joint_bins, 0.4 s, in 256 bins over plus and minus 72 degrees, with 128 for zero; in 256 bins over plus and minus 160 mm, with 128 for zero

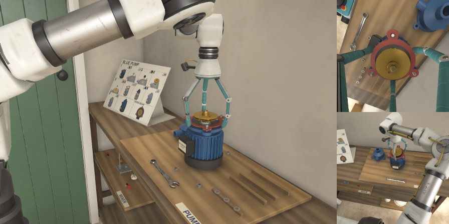R joints 119 22 -111 92 112 -78 62, 629 -51 162, 0 0 -100, 100 4 0, 111, tips 0 -62 200, 53 31 199, -54 31 199. Torso joints 302. Camera 176 -742 460, 40 86 -31, 91 -42 1

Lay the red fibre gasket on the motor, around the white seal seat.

128 128 127 128 128 129 128 165 128 125 128 131 130 128 125 130 128 128
